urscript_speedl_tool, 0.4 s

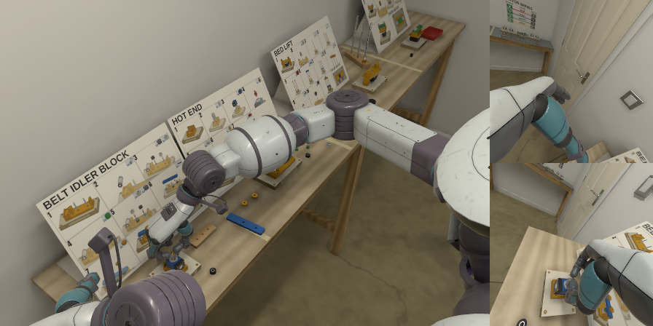R -189 934 716, 0 100 0, -87 0 -49, 0, tips 24 44 132, 27 73 135, 9 54 88. L -286 593 347, -42 61 67, 74 -19 64, 119, tips 21 14 152, 30 -130 154, 6 -130 154. Base. Camera 1017, 0 65 76, 100 0 0

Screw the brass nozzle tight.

speedl(in_tool([-0.003, -0.003, 0.001, 0.02, 0.00, 1.10]), a=5) # right
rq_move(255) # right
set_thumb([0.000, 0.000, 0.000]) # right
set_index([0.000, 0.000, 0.000]) # right
set_middle([0.001, 0.000, -0.010]) # right
speedl(in_tool([0.000, 0.000, 0.000, 0.00, 0.00, 0.00]), a=5) # left
rq_move(0) # left
set_thumb([0.000, 0.000, 0.000]) # left
set_index([0.000, 0.000, 0.000]) # left
set_middle([0.000, 0.000, 0.000]) # left
set_base([0.000, 0.000, 0.000])
